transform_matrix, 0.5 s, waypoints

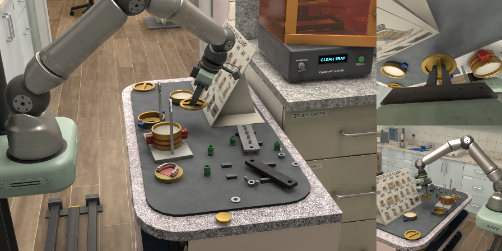R 514 178 98, -38 14 -91, -33 -94 0, 10. Base. Camera 283 -1300 741, 13 89 -44, 99 -15 -3
matrix: 0.862 -0.330 -0.384 0.514 -0.300 -0.944 0.138 0.178 -0.408 -0.004 -0.913 0.098; gripper: 0.010
base: 0.000 0.000 0.000

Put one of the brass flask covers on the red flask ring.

matrix: 0.913 -0.036 -0.406 0.461 -0.032 -0.999 0.017 0.077 -0.406 -0.003 -0.914 0.109; gripper: 0.000
